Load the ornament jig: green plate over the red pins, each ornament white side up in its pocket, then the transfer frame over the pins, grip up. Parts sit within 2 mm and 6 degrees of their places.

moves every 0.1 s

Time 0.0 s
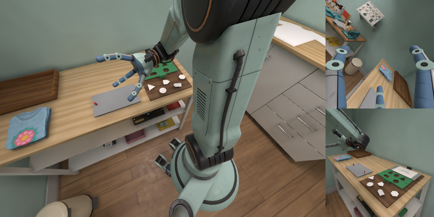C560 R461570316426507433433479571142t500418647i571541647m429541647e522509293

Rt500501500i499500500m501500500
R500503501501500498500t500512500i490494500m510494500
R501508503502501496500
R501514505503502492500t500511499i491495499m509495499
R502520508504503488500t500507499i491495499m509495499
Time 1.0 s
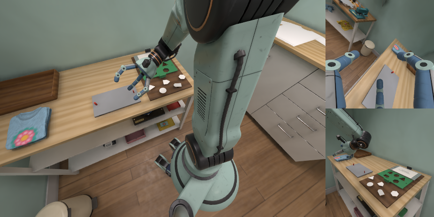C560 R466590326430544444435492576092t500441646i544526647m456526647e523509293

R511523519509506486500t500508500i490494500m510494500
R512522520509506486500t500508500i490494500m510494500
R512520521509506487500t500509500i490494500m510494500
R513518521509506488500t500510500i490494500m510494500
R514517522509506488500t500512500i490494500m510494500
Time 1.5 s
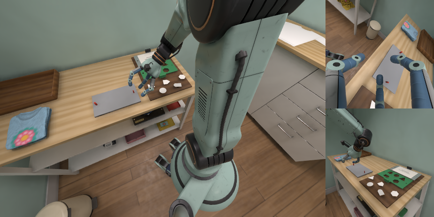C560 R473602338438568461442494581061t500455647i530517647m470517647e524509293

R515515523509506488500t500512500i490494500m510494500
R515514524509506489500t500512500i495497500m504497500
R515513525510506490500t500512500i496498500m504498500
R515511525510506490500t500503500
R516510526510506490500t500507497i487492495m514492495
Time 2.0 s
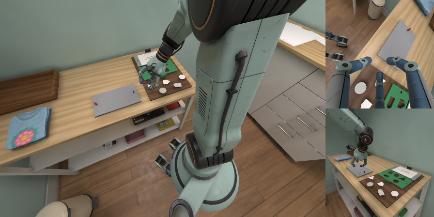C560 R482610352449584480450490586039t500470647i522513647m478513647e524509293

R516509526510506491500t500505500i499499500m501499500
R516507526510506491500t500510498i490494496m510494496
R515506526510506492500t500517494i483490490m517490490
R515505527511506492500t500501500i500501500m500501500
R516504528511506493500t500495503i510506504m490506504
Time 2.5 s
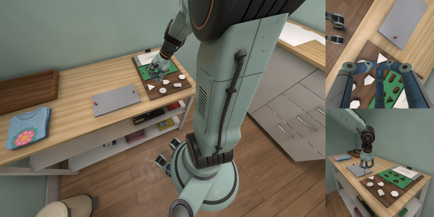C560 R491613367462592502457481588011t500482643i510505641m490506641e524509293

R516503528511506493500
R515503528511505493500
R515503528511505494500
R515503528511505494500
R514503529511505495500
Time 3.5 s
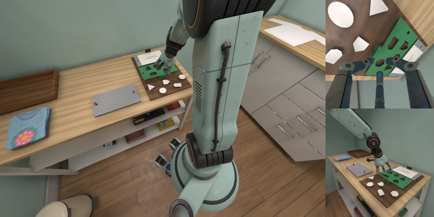C560 R505621396482591538465458584034t500475647i521512646m479513646e523512302

R501514507503501499500
R501511503
R501507501
hold
hold
R499500501
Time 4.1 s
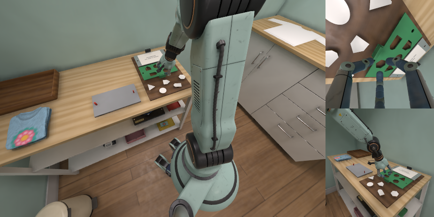C560 R506625398483590540466456583034t500475647i521512646m479513646e523514305

R497506504
R494514507
R493518508499500500500
R493520508
R495519505
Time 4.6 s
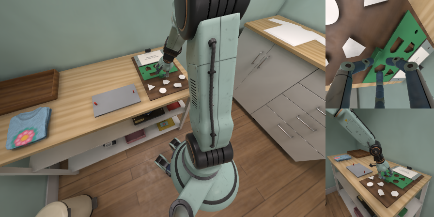C560 R503632401483590539465457584034t500475647i521512646m479513646e521518312

R498517502
R500514500
R501511500
R500505500
hold
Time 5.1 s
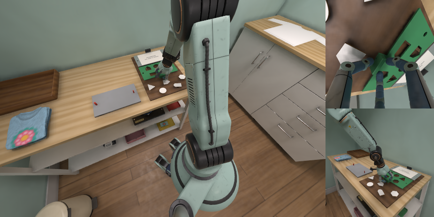C560 R503639402483590539465457584034t500475647i521512646m479513646e520521316

hold
hold
R500500499t500506500i496498500m504498500
R500500499501501500500
Rt500506500i496498500m504497500
Rt500501500i496498500m504497500
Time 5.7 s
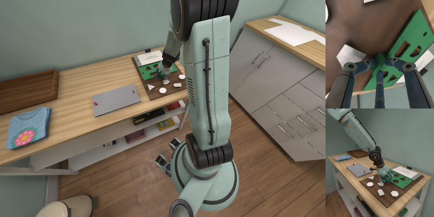C560 R503639401484590540466456583025t500480647i518511646m482511647e520520316

Ri496498500m504497500
Ri496497500m504497500
Ri496497500m505497500
R500500499i495497500m505497500
Ri495497499m506497499
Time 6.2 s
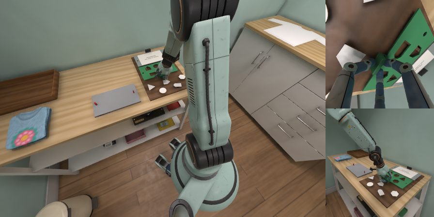C560 R503639401484590540466456583020t500480647i514509647m486509647e520520316

Ri495496499m506496499
Ri494496499m506496499
Rm506496499
Ri494496499m506495499
Ri494495499m506495499
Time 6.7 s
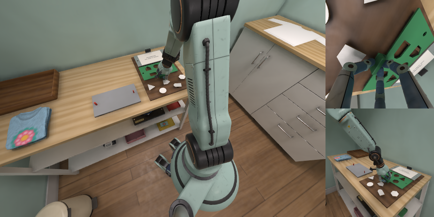C560 R503639401484590540466456583014t500479647i510507648m491507648e520520315

Rt500503499i497497498m503497498
Rt500514494i485490490m516490489
Rt500524488i474484478m527483477
Rt500530482i468480468m533479467
R500498500i469480469m532480468
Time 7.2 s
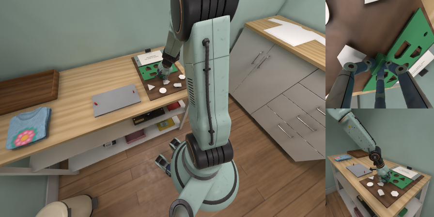C560 R503639401484590540466457584007t500481646i506505646m495505646e520520316

R500489500t500529483i469480470m531480469
R498481499
R490479494
R479482487
R469488481
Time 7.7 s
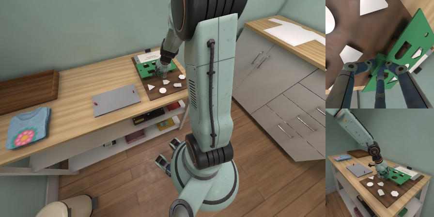C560 R500632399484590540466457584006t500482646i505505646m495505646e520517309

R463494476
R459498473
R458499473500499500500
R457499473
R456499472
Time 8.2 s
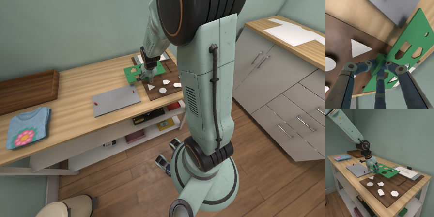C560 R476630384484590540465457583006t500482646i505505646m495505646e514515302

R457499472
R457500472
R457500473
R458500473
R457499472
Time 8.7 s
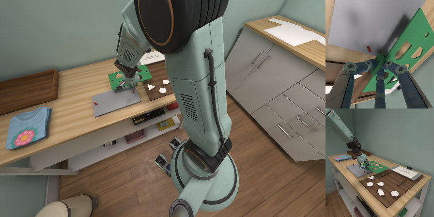C560 R452630369484590539465457583006t500482646i505505646m495505646e507515298

R457499472
R457500473
R458500473
R459500474
R462499476
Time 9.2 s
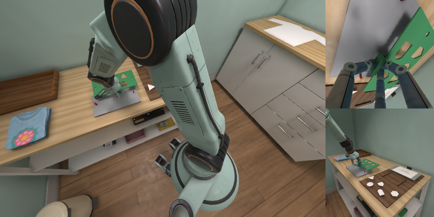C560 R429630355483590539465457583006t500482646i505505646m495505646e497519295

R471499481500499501500
R482499488
R491500494
hold
hold
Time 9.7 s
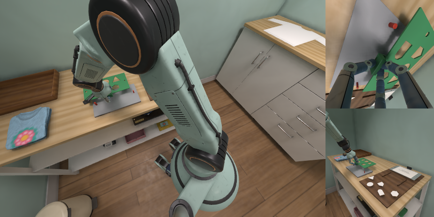C560 R419630349483591539465458583006t500482646i505505646m495505646e493521294

R501499500501500501500
hold
hold
R507499493
R514499485500500499500
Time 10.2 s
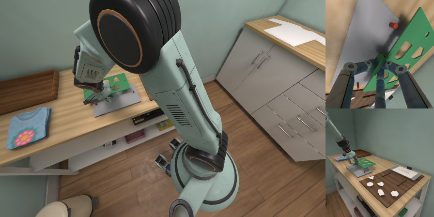C560 R421630347482590539465457583006t500482646i505505646m495505646e494520293

R518499479499500499500
R519499477
R520500478499500499500
R520500479
R516501482499500499500
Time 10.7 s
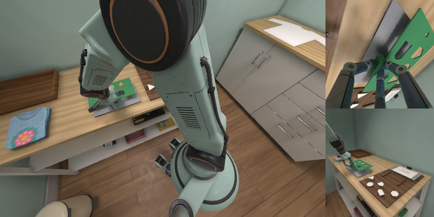C560 R430630337484591537464459584006t500482646i505505646m495505646e501515288

R511503486
R506506492
R502508498
R500505500
R500501500
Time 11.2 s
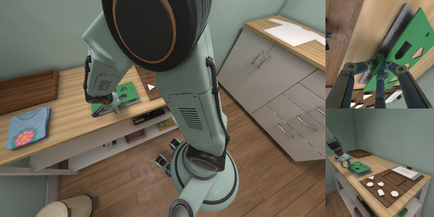C560 R434633332484592536464460584006t500482646i505505646m495505646e502514288

hold
hold
R501501500
R501503500
R501503500
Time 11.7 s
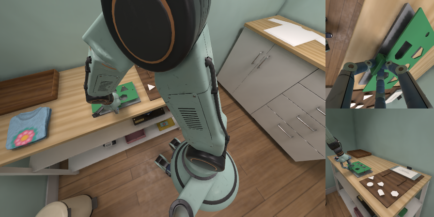C560 R434634332484592536464461584006t500482646i505505646m495505646e501515288

R500503500
R499502500
R499501500
R500500500
R501501500
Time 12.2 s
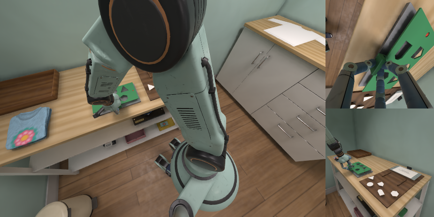C560 R434636332484592536464461584006t500482646i505505646m495505646e500515288

R501501499
R500501499
R500502499
R500503500
R500505500500499500500
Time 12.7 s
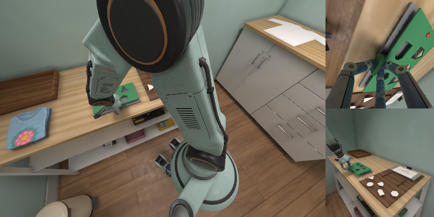C560 R434637332484592536464460584006t500482646i505505646m495505646e500516288

R500506500499499499500
R500507501498500499500
R500507501
R500504500499500500500
hold
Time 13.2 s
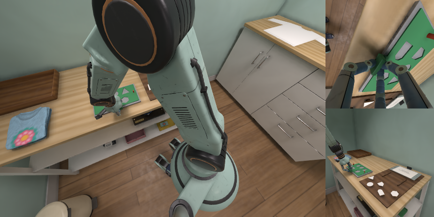C560 R434641332485593533463463585006t500482646i505505646m495505646e497517290

hold
R500500500500500500500t500527484i470481472m530480471
Rt500518490i481487483m519487482
R500499500t500498498i505501497m494501497
R501497500t500484501i523511501m476512501
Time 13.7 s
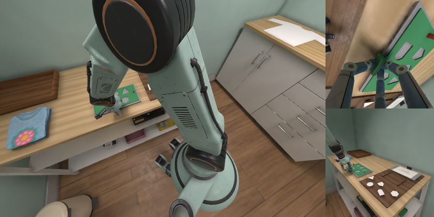C560 R434641332485593533463464586008t500481646i506506645m494506645e497517290

R503489501t500482501i527513501m472513501
R508481503500500500500t500483502i527513502m473513502
R518481510498500499500t500494500i512506500m488506500
R530486517496500498500i503502500m498502500
R538492522494500497500i498499500m502499500
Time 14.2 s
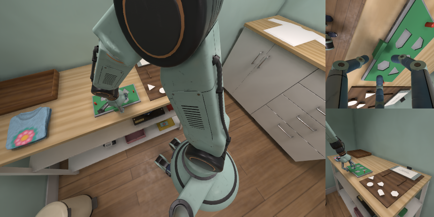C560 R442633336486594530462467586060t500463647i533519646m467519646e506513289

R542497523493500496500t500501500
R543499524493500496500
R543500524493500497500
R545500525493500497500
R545500525493500496500
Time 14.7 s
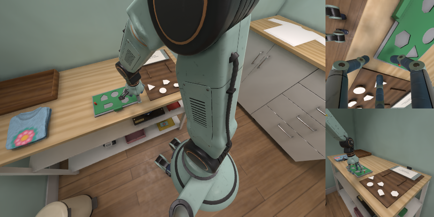C560 R464632347491598519461479590056t500464646i531518646m469518646e514511291

R544500525494500496500
R544501524494500497500
R544500524494499497500
R544500525494499496500
R540502523494500496500
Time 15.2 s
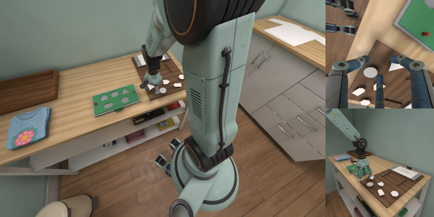C560 R488632360496600506460492591056t500464646i531518646m469518646e518512298

R535505520494500496500
R525508514
R514510508
R506507503500500499500
hold
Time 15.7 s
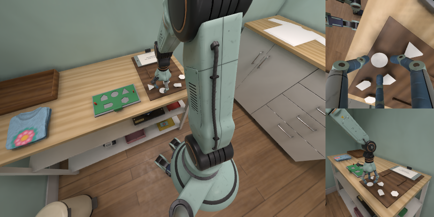C560 R503636368499600499460500592056t500464646i531518646m469518646e519515306

hold
hold
R500506499
R500512499
R499513499
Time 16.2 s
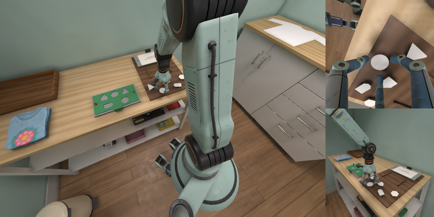C560 R503639368500600499460501592056t500464646i531518646m469518646e518516307

R499509500
R500504500
hold
hold
hold
Rt500505500i496498500m504498500
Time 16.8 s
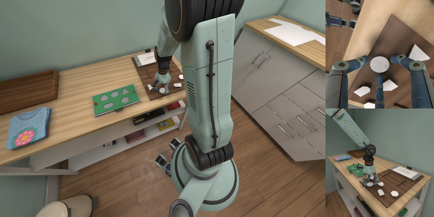C560 R503641368500600499460500592056t500464646i531518646m469518646e517517308

hold
Rt500505500m504498500
Rt500505500i496498500m504498500
Rt500505500m504498500
Rt500505500i496498500m504498500
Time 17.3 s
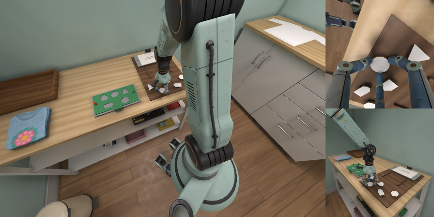C560 R503641368500600499460500592043t500472647i526515646m474515646e517517308

Rt500505500i496498500m504498500
R500501500t500501500i499499500m501499500
Rt500503498i495497498m505497498
Rt500504498i494496498m506497498
Rt500506498i493496498m507496498
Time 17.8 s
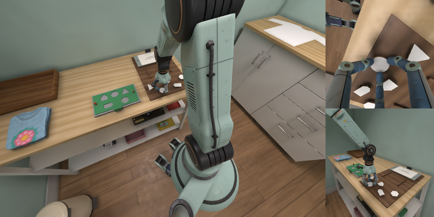C560 R503641368500600500460500592036t500477645i524513646m477513646e517517308

hold
Ri493497498
Rt500504499i492496497m508496497
Rt500505499i491495497m509495497
Rt500505498i491495497m510494496
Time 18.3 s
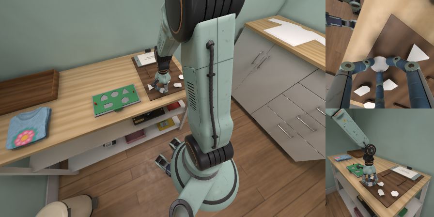C560 R503641368500600500460500592033t500478646i522512645m477513646e517517308

hold
hold
hold
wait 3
R500497499
R499488499
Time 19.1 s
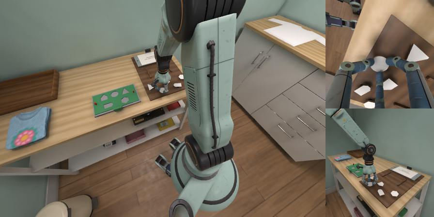C560 R503639367500600499460501592033t500477645i522512646m477513646e518516307

R491481499i493497497m509495496
R479481498t500503499i495498498m507496497
R467487497
R457494497
R452498496
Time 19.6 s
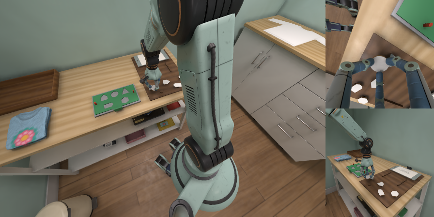C560 R486632366500600500460501592033t500477646i522512646m477513646e515515304

R450499496
R450500495t500505499i494497498m508496497
R450500495t500504499i495498498m507497497
R449500495i494497498m508496497
R450500496t500505498i493496497m509495496
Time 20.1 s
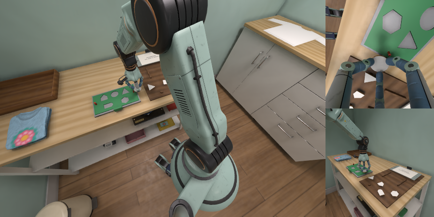C560 R461632364501600499460501592033t500477646i522512646m477513646e504521307

R450501496i494497498m508496497
R450500496i493496497m509495496
R449500495t500506497i491496496m510495496
R450500495t500505498i492496497m509495497
R455503496t500506498m510494496
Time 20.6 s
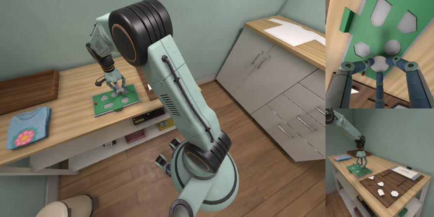C560 R431632362501600499460501592033t500477646i522512646m477513646e491530310

R461509497t500505498i493497497m509495496
R473513498t500506498i492496497m510495496
R488515499
R498512499t500505498i493497497m509496496
R501506500t500504498i495498498m507497497
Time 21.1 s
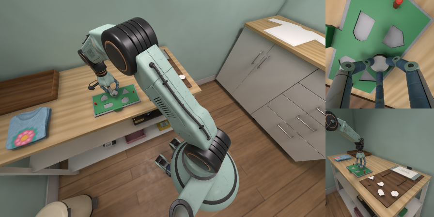C560 R422639361500600499460501592033t500477646i522512646m477513646e483539312

hold
hold
hold
R499503501
R499506502
R499507501
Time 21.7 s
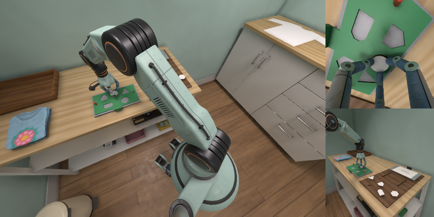C560 R422640362500600499460501592033t500477646i522512646m478513646e483539313

R500505500
R500503500
hold
Rt500505498i493497497m508495497
Rt500506498i491496497m509495497
R500501500
Rt500502499i495498498m506497498
R500500500t500495500i501502500m499501500
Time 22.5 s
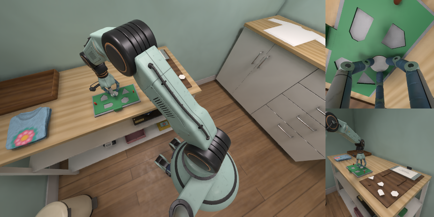C560 R421641362500600499460500592033t500477646i522512646m478513646e482540313

Rt500490501i506505501m494504501
R500498500t500490501i507505501m492504501
R502489500
R505481501m497502500
R517481504500498500500m499501500
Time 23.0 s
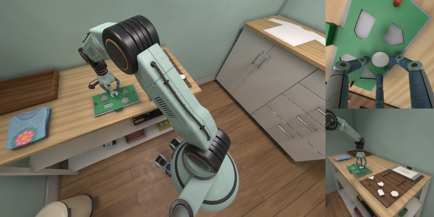C560 R423636362500600499459500591051t500467646i529517647m471517647e484538312

R529485507500496500500
R539490510500494500500
R544496511500492499500
R546499512500492499500
R547500511500492499500
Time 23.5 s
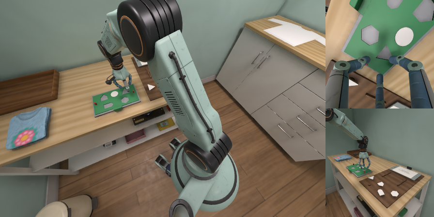C560 R446632367500600500448500585051t500466646i529517647m471517646e496528311

R548500511500493500500
R548500512500493500500
R547499512500492499500
R546500511500492499500
R544502510500493499500
